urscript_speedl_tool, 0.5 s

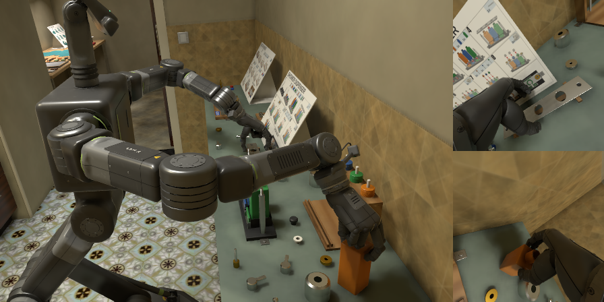R 247 538 610, 0 100 0, 62 0 -78, 45, tips 15 15 124, 24 75 125, 6 75 125, -10 40 59, -21 39 54. L 72 588 1239, 0 100 0, -100 0 -8, 67, tips 15 -6 125, 24 -88 125, 6 -88 125, -10 -40 66, -22 -40 59. Base. Camera 1470, -3 43 90, 100 7 0

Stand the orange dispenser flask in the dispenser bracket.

speedl(in_tool([0.002, -0.010, -0.068, 0.00, 0.01, -0.02]), a=5) # right
rq_move(176) # right
set_thumb([0.000, 0.000, 0.000]) # right
set_index([0.000, 0.000, 0.000]) # right
set_middle([0.000, 0.000, 0.000]) # right
set_ring([0.000, 0.001, -0.003]) # right
set_little([-0.001, 0.002, -0.001]) # right
speedl(in_tool([0.000, 0.000, 0.000, 0.00, 0.00, 0.00]), a=5) # left
rq_move(78) # left
set_thumb([0.000, 0.000, 0.000]) # left
set_index([0.000, 0.000, 0.000]) # left
set_middle([0.000, 0.000, 0.000]) # left
set_ring([0.000, 0.000, 0.000]) # left
set_little([0.000, 0.000, 0.000]) # left
set_base([0.000, 0.000, 0.000])
